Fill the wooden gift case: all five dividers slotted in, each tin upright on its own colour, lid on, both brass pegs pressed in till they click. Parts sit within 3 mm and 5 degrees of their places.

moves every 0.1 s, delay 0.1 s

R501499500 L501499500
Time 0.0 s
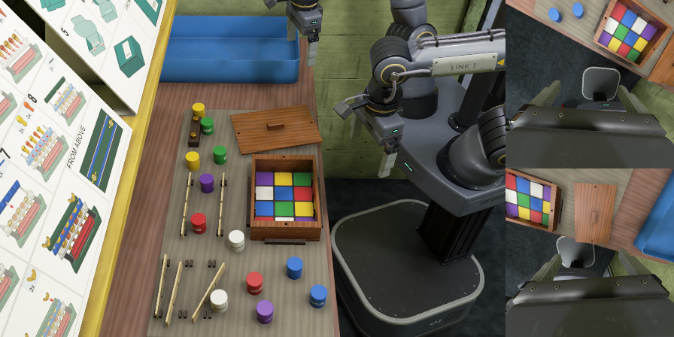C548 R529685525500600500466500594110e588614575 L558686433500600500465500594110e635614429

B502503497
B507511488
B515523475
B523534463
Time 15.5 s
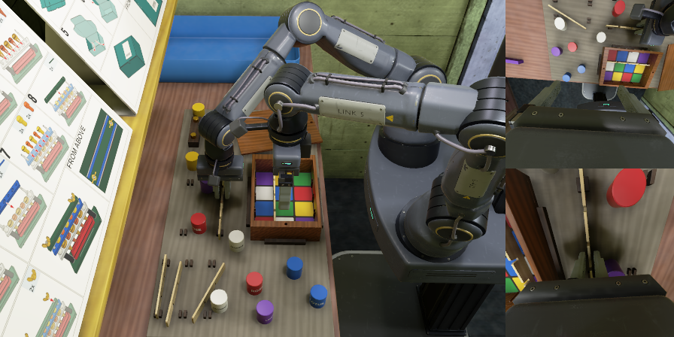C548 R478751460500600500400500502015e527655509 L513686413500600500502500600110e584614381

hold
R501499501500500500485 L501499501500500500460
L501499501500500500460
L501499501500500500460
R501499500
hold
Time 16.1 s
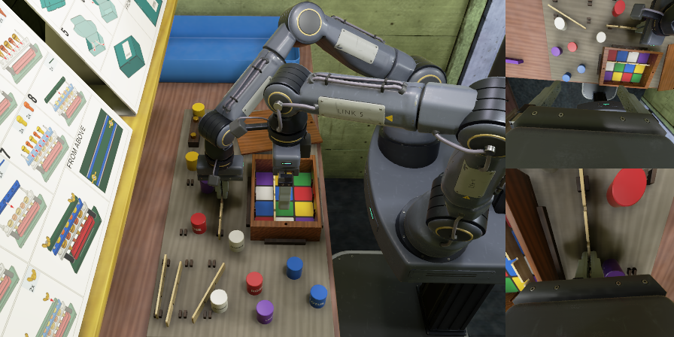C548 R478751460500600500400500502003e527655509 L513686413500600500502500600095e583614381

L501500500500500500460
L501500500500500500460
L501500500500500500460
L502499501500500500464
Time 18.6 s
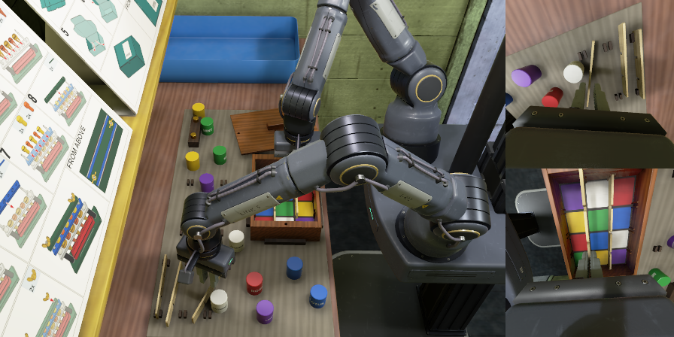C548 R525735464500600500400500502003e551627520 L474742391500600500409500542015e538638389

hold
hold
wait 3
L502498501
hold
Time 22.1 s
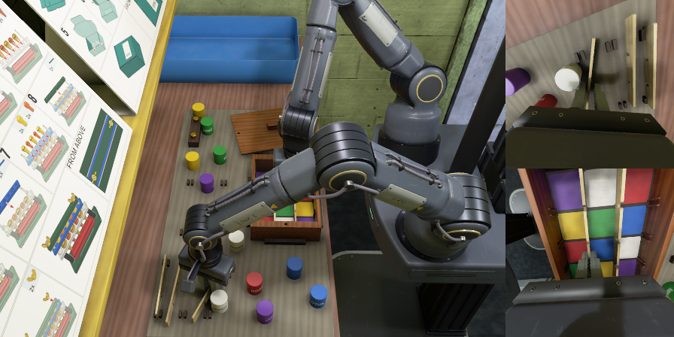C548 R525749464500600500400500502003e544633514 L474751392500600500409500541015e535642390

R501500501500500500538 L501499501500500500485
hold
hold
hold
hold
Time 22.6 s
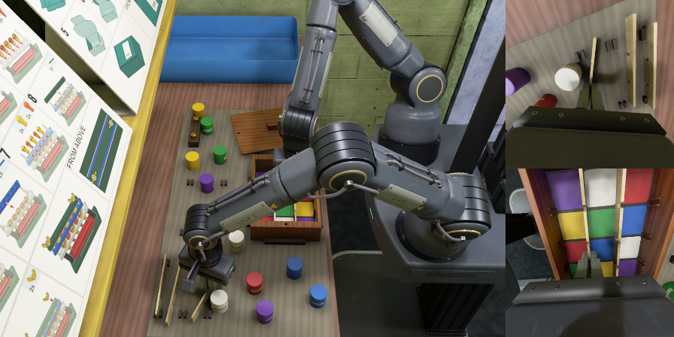C548 R525749464500600500400500502026e544633514 L474751392500600500409500541003e535642390

hold
hold
hold
R501499500
R501495500 L502499499
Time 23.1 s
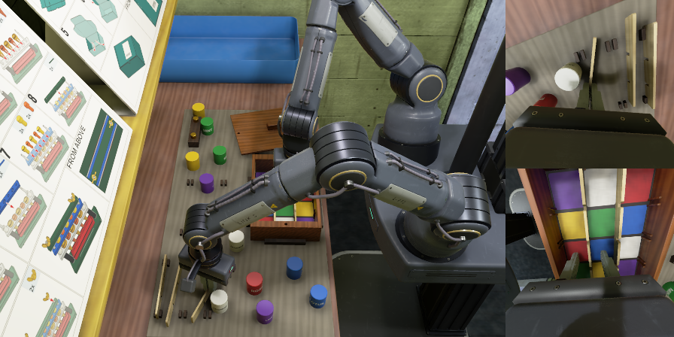C548 R525749464500600500400500502041e544633514 L474751392500600500409500541003e535642390

R500488500 L503499499
R500474501 L503494499
R498462503 L502487500
R489462512 L502473502
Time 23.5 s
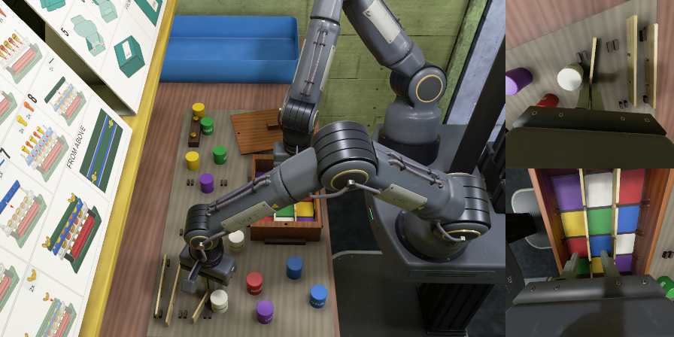C548 R524740464500600500400500502041e549629518 L475749392500600500409500541003e536641390

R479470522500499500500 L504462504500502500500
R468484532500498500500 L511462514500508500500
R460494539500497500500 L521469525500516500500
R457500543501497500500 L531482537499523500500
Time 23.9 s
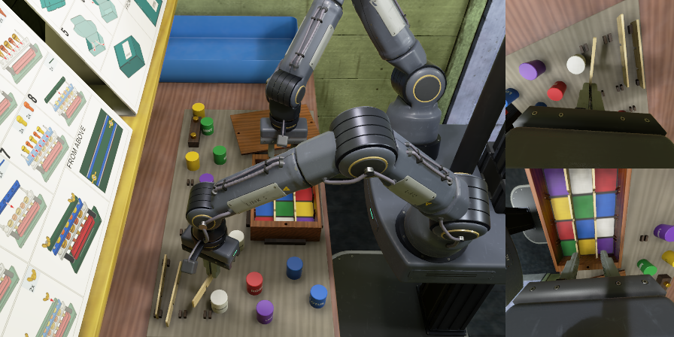C548 R512731476500600500400500499041e553629527 L479735397500600500414500551003e544632390

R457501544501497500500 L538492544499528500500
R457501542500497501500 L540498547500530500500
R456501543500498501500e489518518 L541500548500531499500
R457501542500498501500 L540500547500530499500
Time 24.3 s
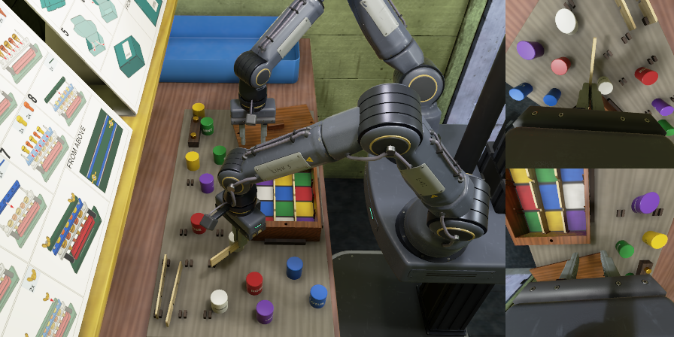C548 R494732495500600500400500495041e549635535 L495733416500600499442500582004e552625394

R456501543500497501500 L542500548500530499500
R457500542501497501500 L541499547501530500500
R458500541501497500500 L539499545501529500500
R459501540500497500500 L535500539500525500500
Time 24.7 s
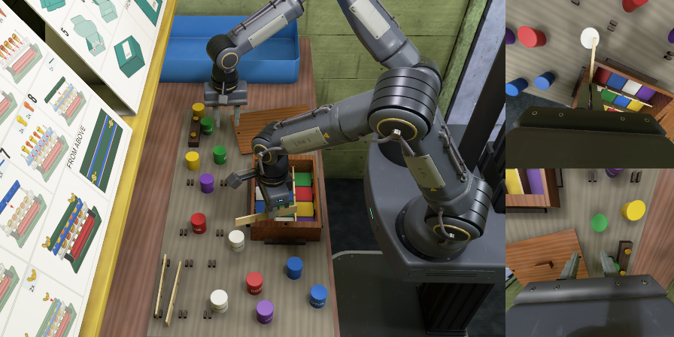C548 R476732513500600500400500491041e543644539 L512733435500600500482500598003e557621398

R463501536500498501500 L528502531500520499500
R475500524 L516504518500512499500
R486499513501499501500 L507506507
hold
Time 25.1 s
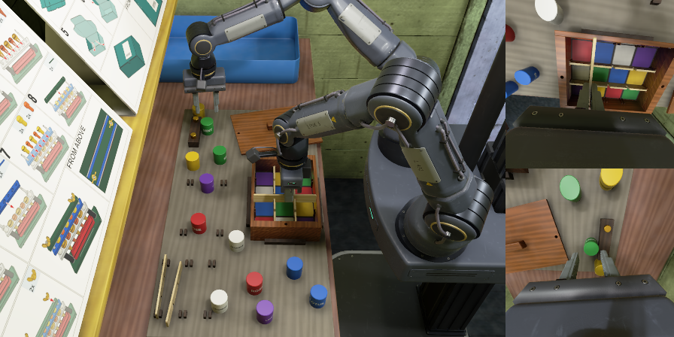C548 R464733524500600500401500489041e538651541 L520735444500600499502501600003e557621402

R500499500 L501501500
hold
hold
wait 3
R501499499 L501500498
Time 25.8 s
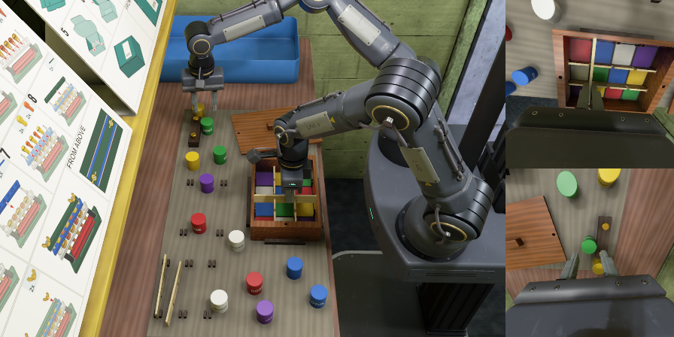C548 R464733525500600500401500489041e538651540 L520735444500600499501501600003e556621402

hold
hold
R501499499
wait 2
L502500499
L502503499500501500500
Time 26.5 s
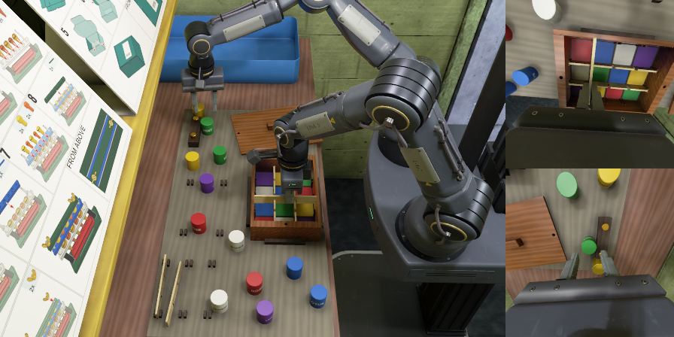C548 R464733524500600500401500489041e538651540 L520735444500600499501501600003e556621402

L502509499
L501515500
L501515500
L501511499e491506501
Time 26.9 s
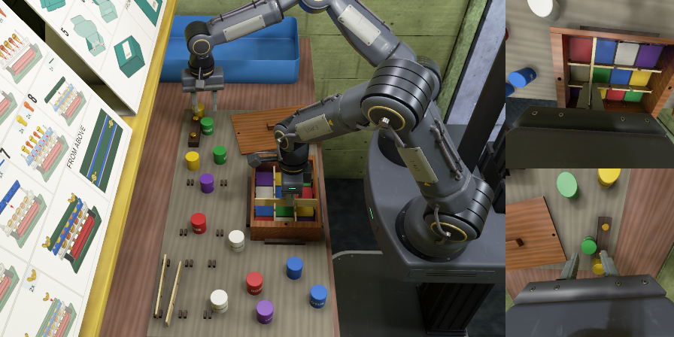C548 R464733524500600500401500489041e538651540 L520740444501600499502501600003e553623404

L501506499
hold
hold
hold
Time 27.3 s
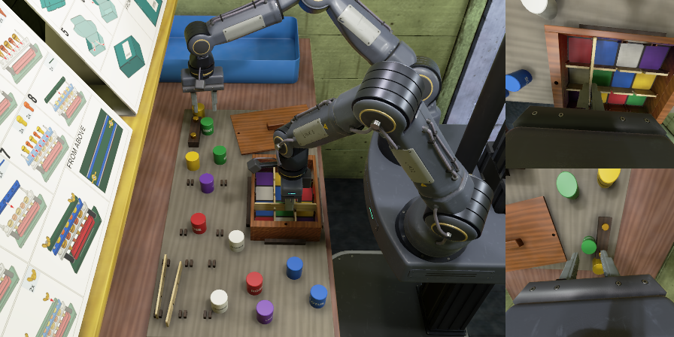C548 R464733524500600500401500489041e538651540 L520742444500600499502501600003e552624404

hold
L501500500
L501501500
L501503500
L501505500
hold
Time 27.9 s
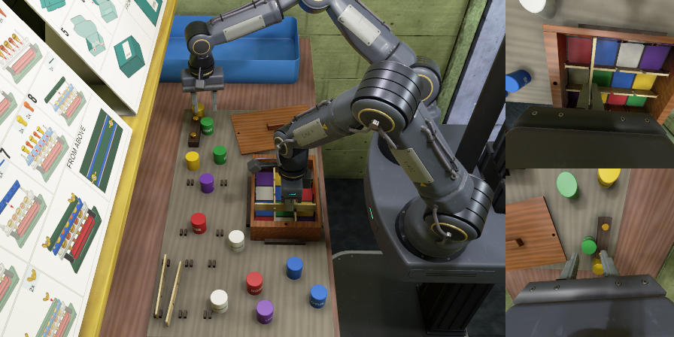C548 R464733524500600500401500489041e538651540 L520744444500600499502501600003e551624405

hold
hold
L500506499
L500511499
L501513499
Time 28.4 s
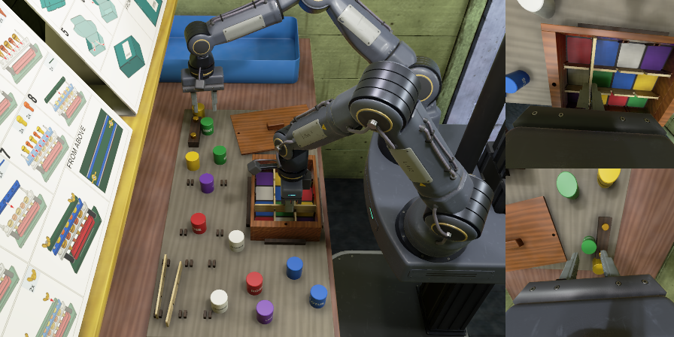C548 R464733524500600500401500489041e538651540 L520746444500600499502501600003e550626406

L501511500
hold
L501502500
hold
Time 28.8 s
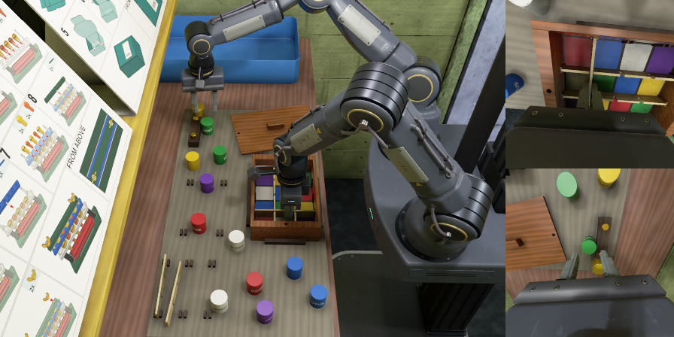C548 R464733524500600500401500489041e538651540 L520749444500600499502501600003e548627408

hold
L501500499501500501512
hold
hold
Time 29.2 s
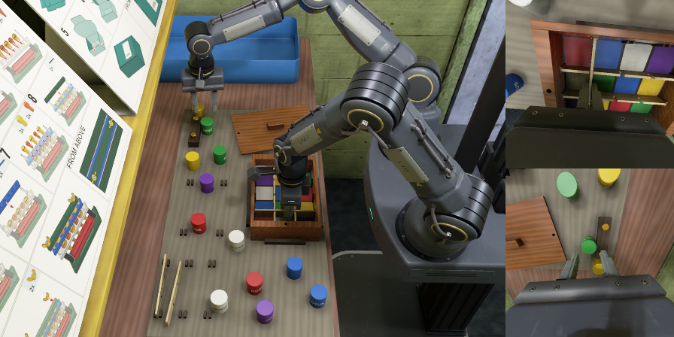C548 R464733524500600500401500489041e538651540 L520749444500600500502500600003e548627407

hold
hold
L501494500
L501488500
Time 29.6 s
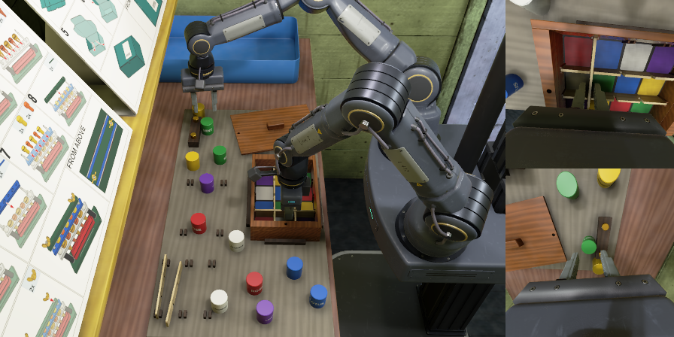C548 R464733524500600500401500489041e538651540 L520749444500600500502500600015e549627407

L499476498500502500500
L495467495500504500500
L483470486500511500500
L468483476500519500500
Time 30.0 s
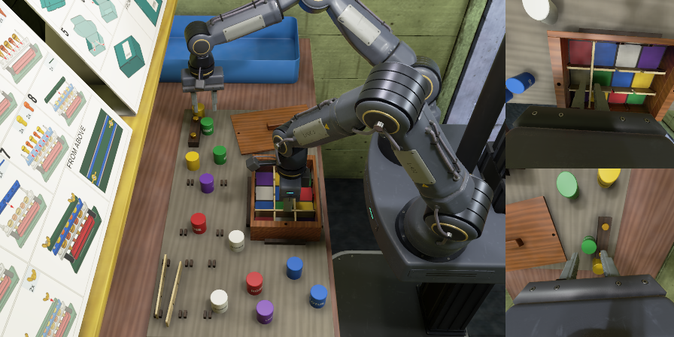C548 R464733524500600500401500489041e538651540 L515737440500600500513500599015e554623400

R500499499 L456494467500526500500
L450498462500531500500
L450499462499532500500
L449500462499533500500
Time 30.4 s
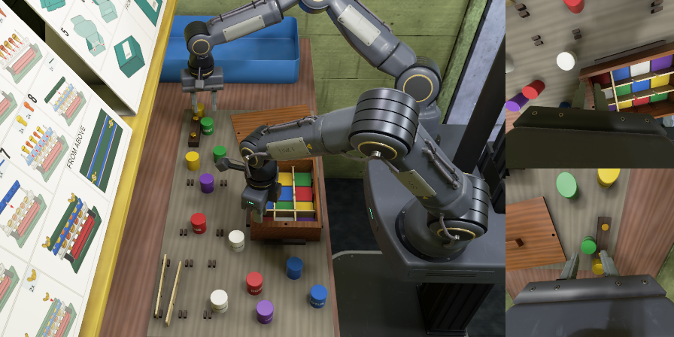C548 R464733524500600500401500489041e538651540 L494736426500600500553500585015e547629390

L447500461500534501500
L447500460500534501500
L447499461500533501500
L448499462500533500500
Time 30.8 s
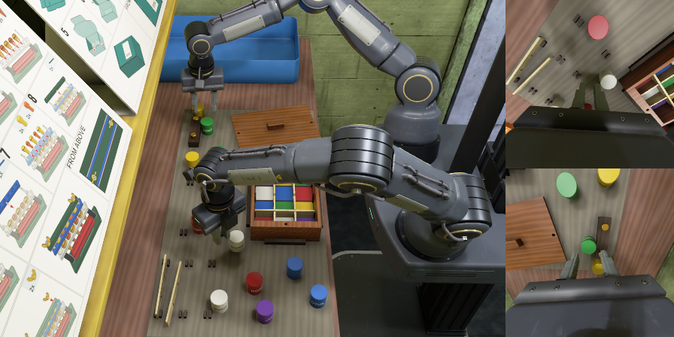C548 R464733524500600501401500489041e538651540 L474736412500600500583500556015e538641383

L448500461500533500500
L448500461500533501500
L453503466500530501500
L460507471500525501500
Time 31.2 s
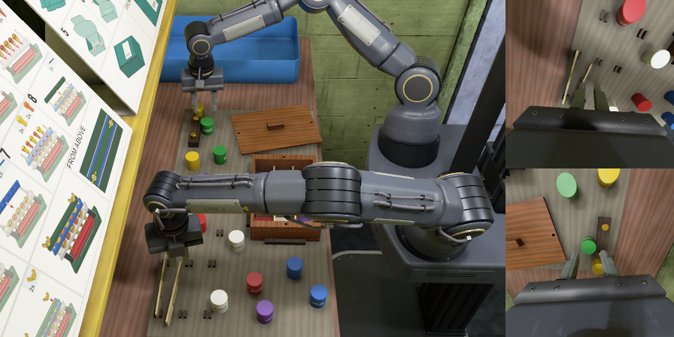C548 R464733524500600501401500489041e538651540 L453737397501600501599499513015e527658381

L476511482499516501500
L489513492499508501500
L497509499
hold
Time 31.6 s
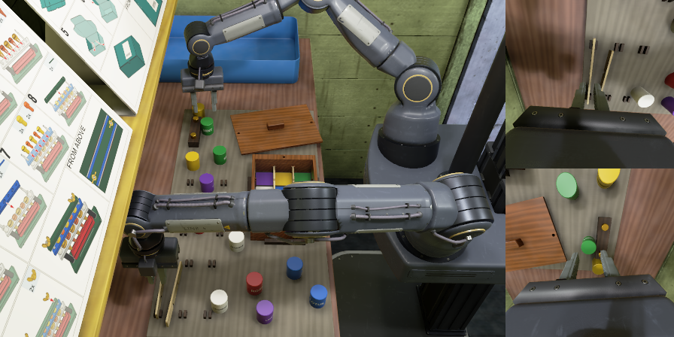C548 R464733524500600501401500489041e538651540 L446742392501600500600499498015e523668383

L501500501500500501500
hold
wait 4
L502498501
hold
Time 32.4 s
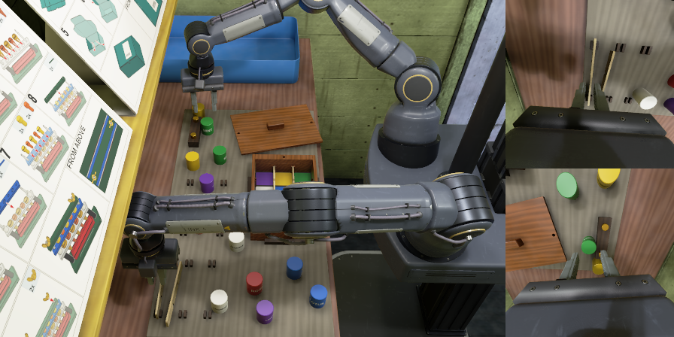C548 R464733524500600501401500489041e538651540 L446742392500600500600500498015e523668383

hold
hold
L502502501
L503505501
L503513501
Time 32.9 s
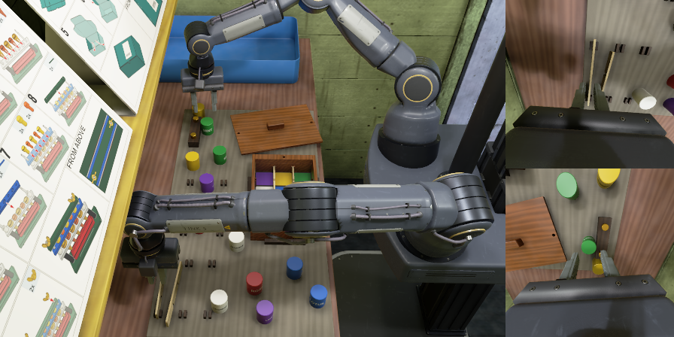C548 R464733524500600501401500489041e538651540 L446742392500600500600500498015e523667383

L502520500
L502520500
L502514500
L501506500
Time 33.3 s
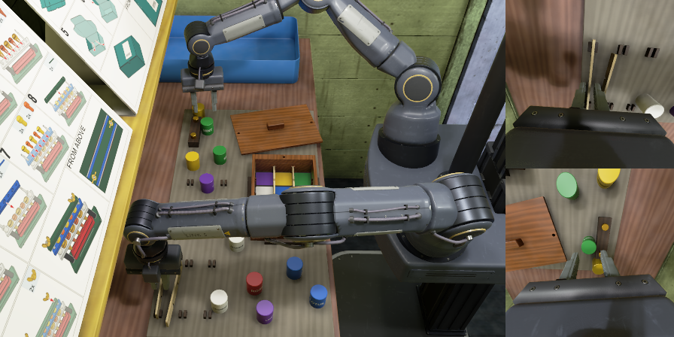C548 R464733524500600501401500489041e538651540 L447750393500600500600500498015e522670382

hold
L501499500
hold
hold
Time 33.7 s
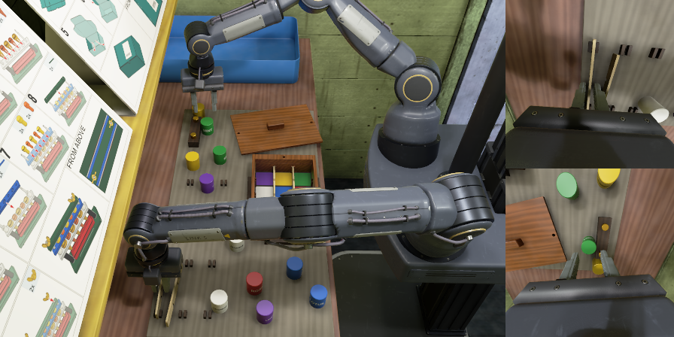C548 R464733524500600501401500489041e538651540 L447751393500600500600500498015e522671382

hold
L501499500500500500485
hold
hold
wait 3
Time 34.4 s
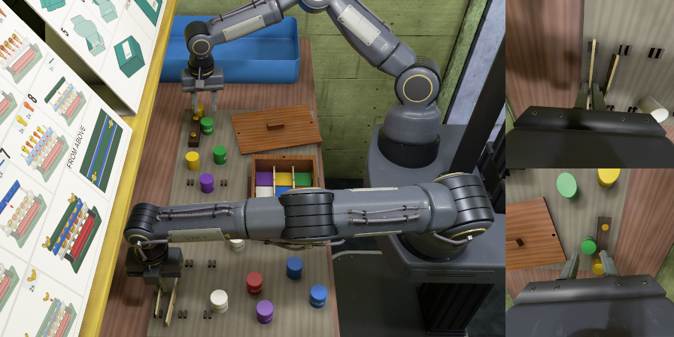C548 R464733524500600501401500489041e538651540 L447751393500600500600500498003e522671382

L501496500
L501491500
L502480501
L504466502500499500500
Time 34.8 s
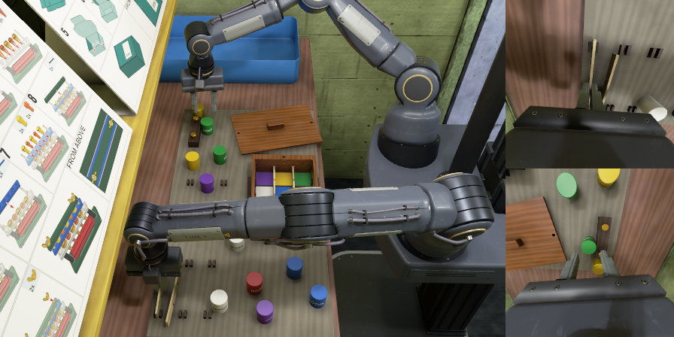C548 R464733524500600501401500489041e538651540 L447749393500600500600500498003e522669382

L511460508500494500500
L522464518500487500500e515466497
L534477530500480500500e520462496
L542489537500475500500
